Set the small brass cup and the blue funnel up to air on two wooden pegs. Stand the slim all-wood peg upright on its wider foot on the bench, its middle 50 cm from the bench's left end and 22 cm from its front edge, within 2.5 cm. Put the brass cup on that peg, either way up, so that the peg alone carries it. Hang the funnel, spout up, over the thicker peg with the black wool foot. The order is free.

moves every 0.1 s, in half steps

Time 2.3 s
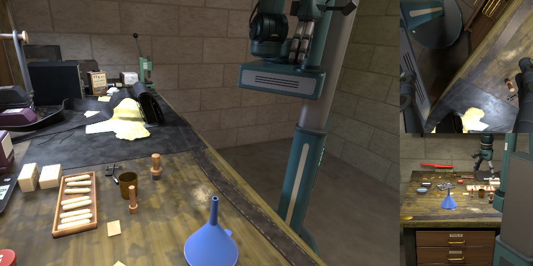C524 R563513407500600500447500415106t500437622i510562623m490562623e554441463

R500500503t500501500i500499500m500499500
R496502498500496500500t500509500i500491500m500491500
R488506490500488503500t500512500i500488500m500488500
R479514478498482504500t500511499i500489499m500489499
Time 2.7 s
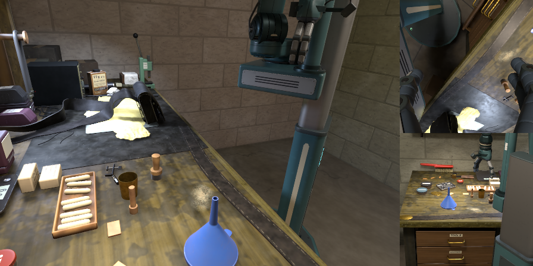C524 R561514405499600501452500412091t500446623i510552624m490552624e554441461

R473520468497478506500t500508499i500490499m500490499
R466522458497476506500t500506500i500489500m500489500
R462526454497474506500t500506500i500488500m500488500
R459528453498472507500t500506500i500488500m500488500
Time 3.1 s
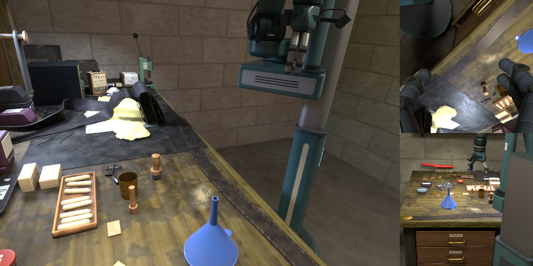C524 R553520395495600499469497405070t500454622i510539623m490539623e554442452

R459528453497470508500t500507500i500488500m500488500
R459526451497470508500t500508500i500488500m500488500
R459526451497468508500t500509500i500488500m500488500
R460528452497466508500t500509500i500489500m500489500
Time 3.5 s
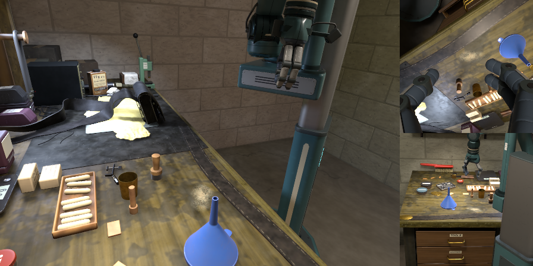C524 R544526384490599496493495400047t500464622i510526623m490526623e552445441

R460528452496464507500t500509500i500495500m500495500
R460528452496464507500t500512500i500496500m500496500
R458528452497464508500t500512500
R459528453497464508500t500508498i500491498m500491498
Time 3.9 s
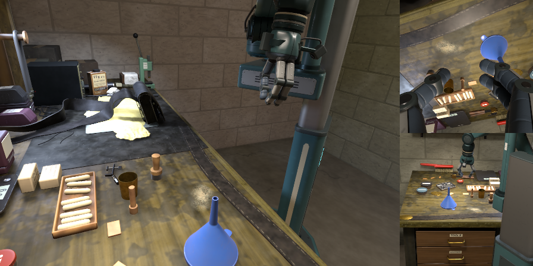C524 R535532373486599491520494402029t500477622i510520623m490520623e549450432

R460528452495464510500t500503500i500499500m500499500
R459530453495464510500t500508498i500495499m500495499
R462532454497464508500t500501501i500503501m500503501
R462532454497464508500
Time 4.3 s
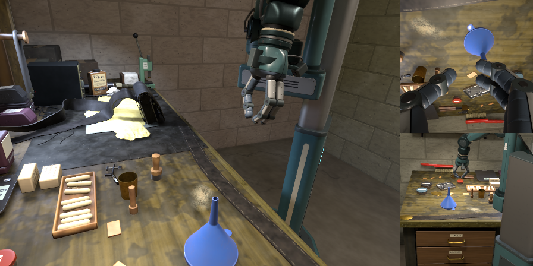C524 R527539362483598486545495411022t500481622i510517623m490517623e546457424

R462534454497466508500
R462536456497468508500
R463536458497468508500
R466536461496468507500
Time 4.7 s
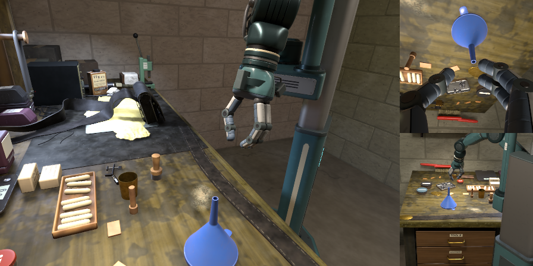C524 R519547352482596480566497425025t500480622i510519623m490519623e541466416

R470536465496472507500
R475534474497474506500
R481530480497476506500
R485526487497478506500
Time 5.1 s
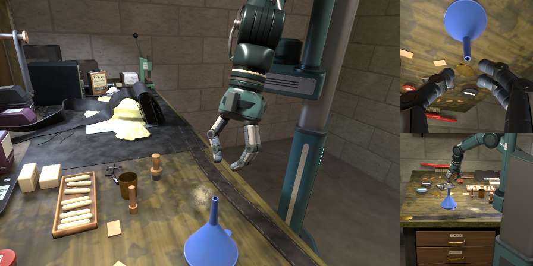C524 R514554346482595475579499439025t500480622i510520623m490520623e538475412

R489520491497480506500
R493512496498486504500
R497504500
hold
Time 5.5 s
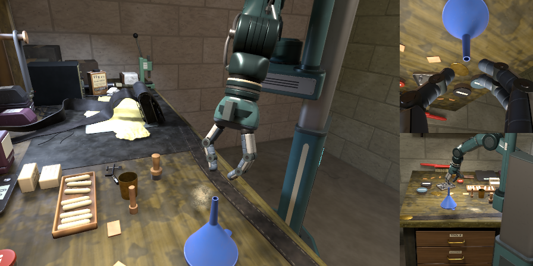C524 R512557344482595473584500445025t500480622i510520623m490520623e537478411

hold
hold
hold
R500498506
R501496507
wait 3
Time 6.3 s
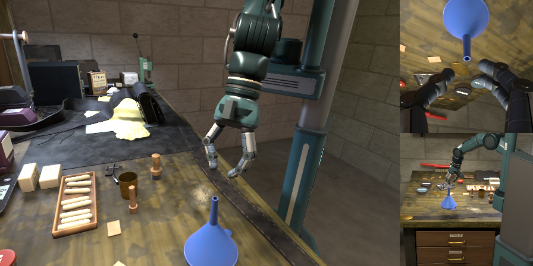C524 R512557345482595473584500445025t500480622i510520623m490520623e537477411

R493510496
R488524487
R485540481
R486552483
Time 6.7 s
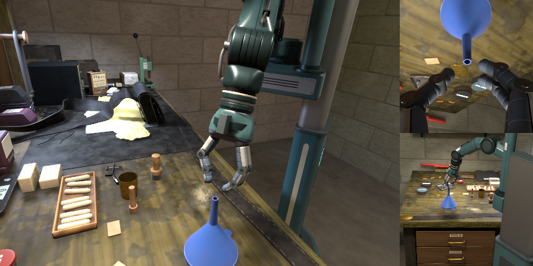C524 R510563341482595473584500445025t500480622i510520623m490520623e536484408

R492556491
R499552501
R500540506
R500526506
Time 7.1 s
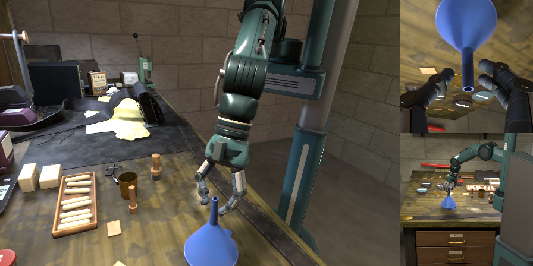C524 R509573340482595473584500445025t500480622i510520623m490520623e536493405

R501514504
R501504504
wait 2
Rt500506500i500495500m500495500
hold
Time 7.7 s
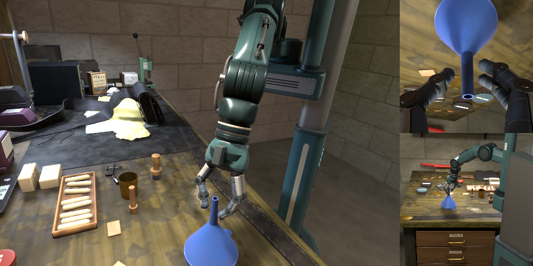C524 R509575340482595473584500445024t500481622i510519623m490519623e536494405

Rt500506500i500494500m500494500
Rt500506500i500494500m500494500
Rt500506500i500494500m500494500
Rt500506500i500494500m500494500
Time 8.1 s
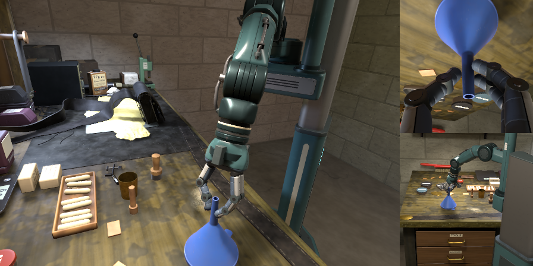C524 R509575340482595473584500445010t500488623i510512624m490513624e536494405

Rt500500499i500494499m500499499
Rt500504498i500498499m500496498
Rt500508496i500496498m500493497
Rt500511496i500496498
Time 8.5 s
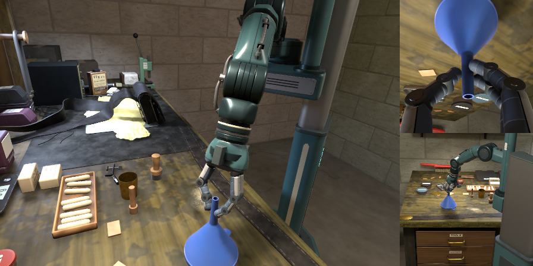C524 R509575340482595473584500445008t500488623i510510623m490512623e536494405

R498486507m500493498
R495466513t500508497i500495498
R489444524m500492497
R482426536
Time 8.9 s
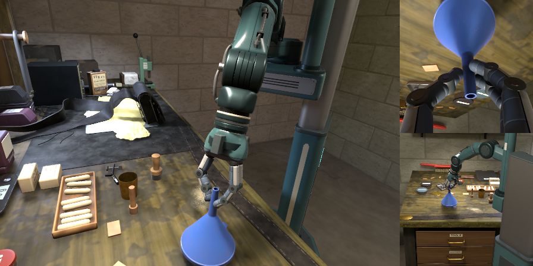C524 R508569342482595473584500445007t500490622i510510623m490512624e535488407

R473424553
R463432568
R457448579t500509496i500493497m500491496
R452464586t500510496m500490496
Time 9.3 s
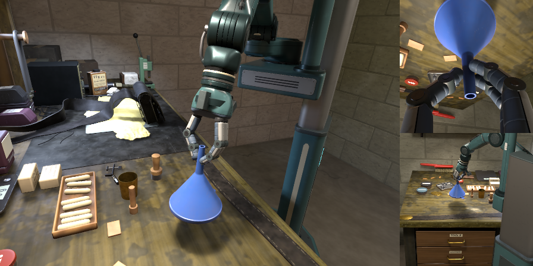C524 R501554355482594473584500445007t500490622i510510623m490512623e530473419

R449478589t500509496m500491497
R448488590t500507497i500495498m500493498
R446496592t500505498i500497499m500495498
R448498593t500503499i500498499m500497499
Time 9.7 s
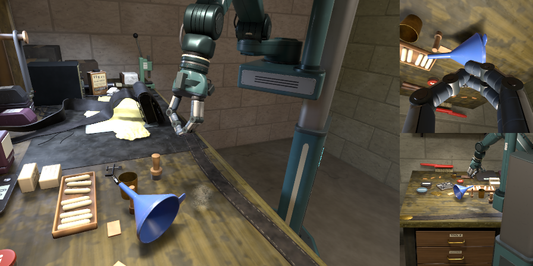C524 R490551374482594473584500445000t500496620i510505621m490505621e523465432

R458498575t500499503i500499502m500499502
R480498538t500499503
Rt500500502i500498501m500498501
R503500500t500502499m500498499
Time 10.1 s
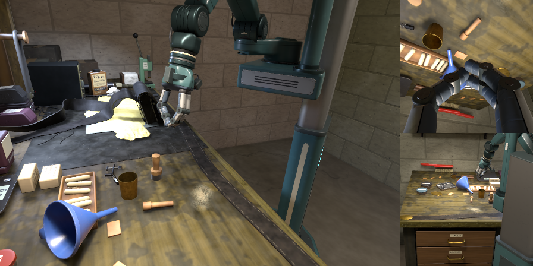C524 R484551384482595473584500445000t500496622i510505623m490505623e520463439

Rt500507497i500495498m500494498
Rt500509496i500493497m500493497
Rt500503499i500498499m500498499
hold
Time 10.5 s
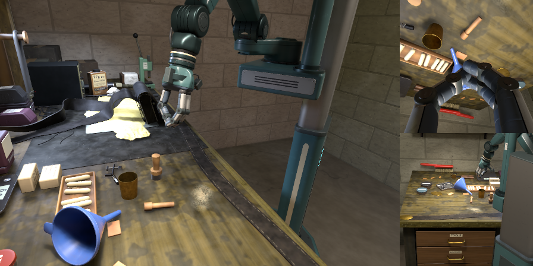C524 R484551384482595473584500445000t500498622i510503623m490503623e520463439

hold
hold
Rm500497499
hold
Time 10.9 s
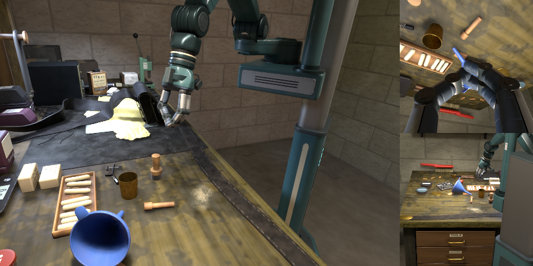C524 R484551384482595473584500445000t500497622i510504623m490504623e520463439

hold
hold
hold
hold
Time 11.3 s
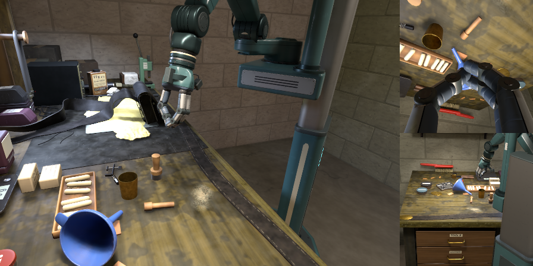C524 R484551384482595473584500445000t500497622i510504623m490504623e520463439

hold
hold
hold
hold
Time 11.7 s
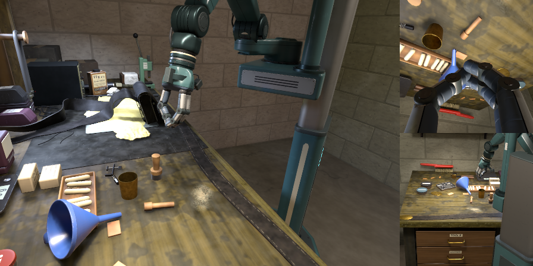C524 R484551384482595473584500445000t500497622i510504623m490504623e520463439

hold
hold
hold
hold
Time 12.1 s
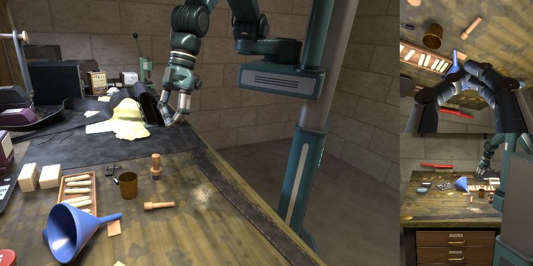C524 R484551384482595473584500445000t500497622i510504623m490504623e520463439

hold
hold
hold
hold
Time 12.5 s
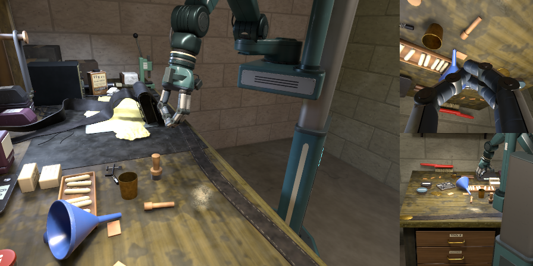C524 R484551384482595473584500445000t500497622i510504623m490504623e520463439

hold
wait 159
R501502501
R501510501e499516496
R501524501e499530496
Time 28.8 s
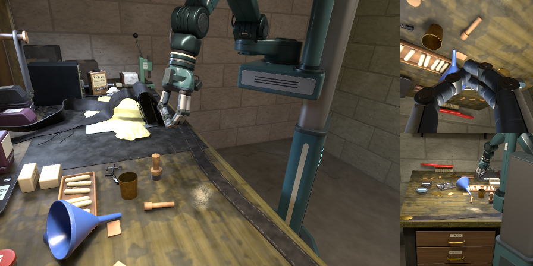C524 R484553383482595473584500445000t500497622i510504623m490504623e520464439

R503536503e497542497
R503546503e497546494
R500548503e496548493
R501542501e497546494
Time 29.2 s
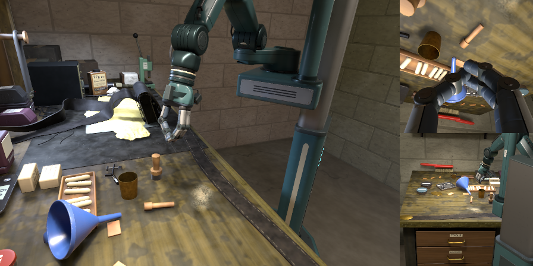C524 R484562384482595473584500445000t500497622i510504623m490504623e519473438

R503538503e499544496
R503538503e500544497
R501542501e499548496
R501542501e497548497
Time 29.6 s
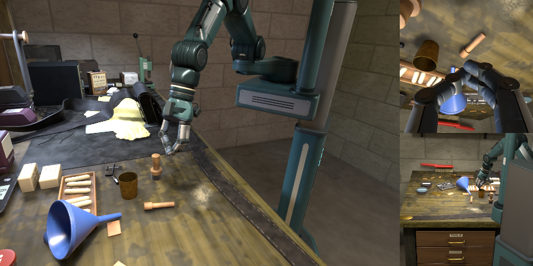C524 R484571384482595473584500445000t500497622i510504623m490504623e519482438

R501538501e497544497
R503534503e499540496
R501534501e499540496
R501536501e499542496
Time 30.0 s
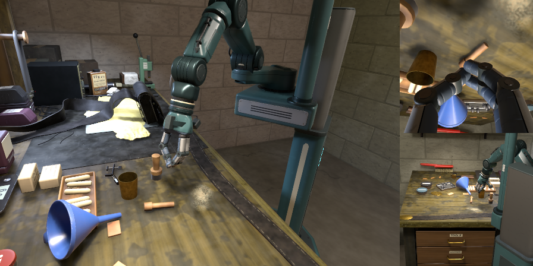C524 R484579384482595473584500445000t500497622i510504623m490504623e519490438

R501536501e500542497
R501528501e501538501
R503514503e500524500
Re500510497
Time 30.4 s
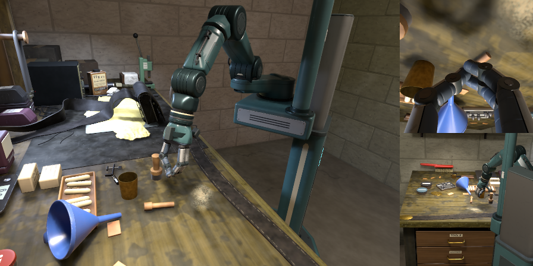C524 R484585384482595473584500445000t500497622i510504623m490504623e520497439

R501498501
hold
hold
hold
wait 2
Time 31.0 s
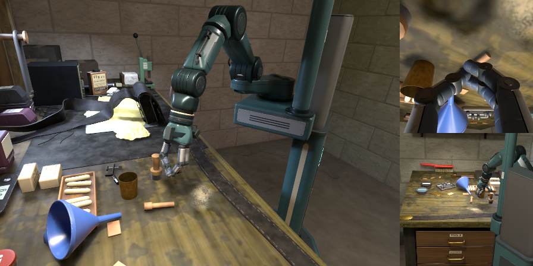C524 R484585384482595473584500445000t500497622i510504623m490504623e520497439

R486500485496504504500t500501499m500499499
R467500465490508507500t500495500i500504500m500504500
R449500443486510511500t500488500i500511500m500511500
R436502432484510512500t500485500i500514500m500514500
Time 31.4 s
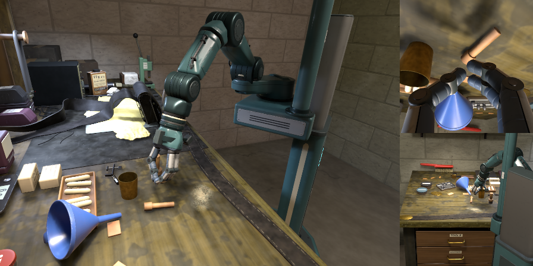C524 R476585375475591467580500441005t500490622i510510623m490510623e518501435

R427508428483512514500
R426512433483514514500t500493500
R431514444483512514500
R438516457486510511500
